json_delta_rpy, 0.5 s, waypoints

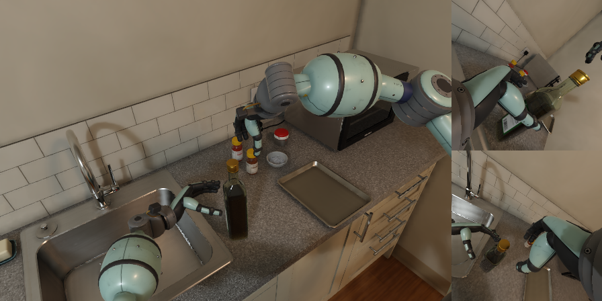R 576 21 1252, 0 -1 -100, 99 -17 0, 58, tips 15 10 124, 24 83 125, 6 84 125, -10 40 66. L 622 106 1074, -47 -87 -17, -88 48 0, 94, tips 15 8 124, 21 -101 126, 4 -101 125, -13 -102 121. Camera 107 365 1678, 69 -40 -61, -54 -84 -6

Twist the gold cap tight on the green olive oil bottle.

{"right": {"position": {"x": -22.8, "y": -44.8, "z": 14.4}, "rotation": {"roll": 0.1, "pitch": 0.6, "yaw": 12.4}, "thumb": {"thumb_x": 0.0, "thumb_y": 0.0, "thumb_z": 1.0}, "index": {"index_x": 0.2, "index_y": 0.1, "index_z": 0.1}, "middle": {"middle_x": 0.0, "middle_y": -0.4, "middle_z": 0.0}, "ring": {"ring_x": 0.0, "ring_y": 0.1, "ring_z": -0.2}}, "left": {"position": {"x": 27.2, "y": 49.1, "z": 4.5}, "thumb": {"thumb_x": 0.1, "thumb_y": -0.6, "thumb_z": 0.1}, "index": {"index_x": -0.1, "index_y": 0.1, "index_z": 0.0}, "middle": {"middle_x": 0.1, "middle_y": 0.8, "middle_z": -0.4}, "ring": {"ring_x": 0.1, "ring_y": -0.2, "ring_z": 0.0}}}
